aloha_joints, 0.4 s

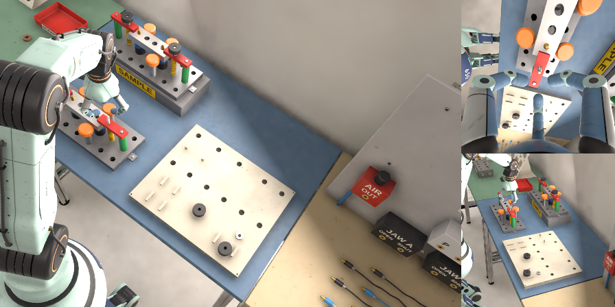R joints -26 10 111 -4 54 41, 372 186 168, -2 0 -100, 98 -21 -2, 34, tips 0 -25 132, 22 12 133, -22 13 133. Torso joints 280. Base. Camera -61 -377 1149, 48 18 -86, 57 -81 16
[-0.462, 0.177, 1.932, -0.066, 0.935, 0.709, 0.24, 0.000, -0.025, 0.132, 0.022, 0.012, 0.133, -0.022, 0.013, 0.133, 0.280, 0.000, 0.000, 0.000]

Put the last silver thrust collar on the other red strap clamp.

[-0.225, 0.123, 2.070, -0.049, 0.836, 0.583, 0.24, 0.000, -0.025, 0.132, 0.022, 0.012, 0.133, -0.022, 0.013, 0.133, 0.280, 0.000, 0.000, 0.000]
